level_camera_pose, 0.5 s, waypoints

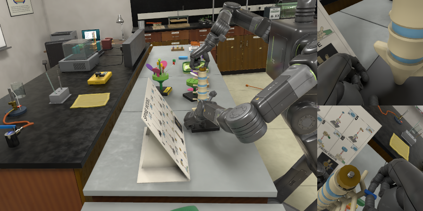R 174 371 1223, 0 100 -1, -100 0 -7, 0, tips 17 36 106, 19 54 109, 6 43 66, -10 40 59, -21 40 53. L 151 620 1124, 29 87 41, 82 0 -58, 15, tips 18 -26 107, 17 -68 107, 6 -43 74, -10 -40 66, -21 -39 59. Base. Camera 638, -3 40 91, 100 7 0
R544593556500600499400500493000t500500500i500500500m500500500r500500500l500500500 L538655531529587541582500442015t500500500i500500500m500500500r500500500l500500500 B500500500

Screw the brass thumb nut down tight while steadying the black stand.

R544593556500600500400500495000t502510494i503488492m500501496r499502497l500501499 L538657531529587541582500442016t499500501i499499500
